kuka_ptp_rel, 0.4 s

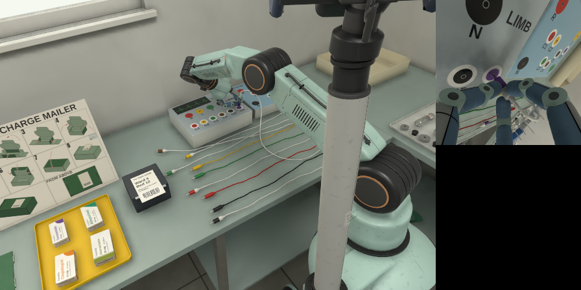R joints -11 54 52 -45 83 118, 626 -50 115, -6 -70 -71, -5 -71 70, 11, tips 0 -18 147, 11 -1 144, -11 -1 144. Torso joints 269. Base. Camera -252 528 785, 67 -36 -65, -52 -85 -6

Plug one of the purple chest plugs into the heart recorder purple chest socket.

PTP_REL {A1 -0.06, A2 0.87, A3 -0.33, A4 -0.03, A5 -0.34, A6 0.42}
GRIP(0.0)
